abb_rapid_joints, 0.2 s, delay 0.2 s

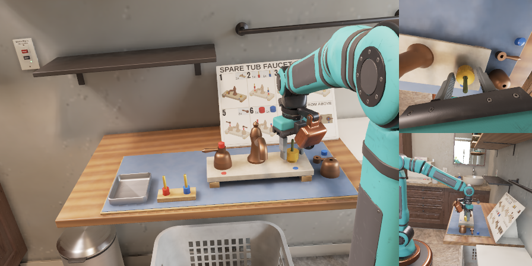R joints 7 -5 118 0 67 159, 571 -63 838, 0 0 -100, 25 -97 0, 50. Camera -289 292 1364, 90 -8 -44, -14 -99 -9
MoveAbsJ [7.0,-5.3,118.4,-0.1,66.9,158.7], vmax, fine, tool0;
g_MoveTo 50.2;

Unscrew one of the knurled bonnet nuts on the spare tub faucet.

MoveAbsJ [7.0,-5.4,118.5,0.0,66.7,149.7], vmax, fine, tool0;
g_MoveTo 10.2;
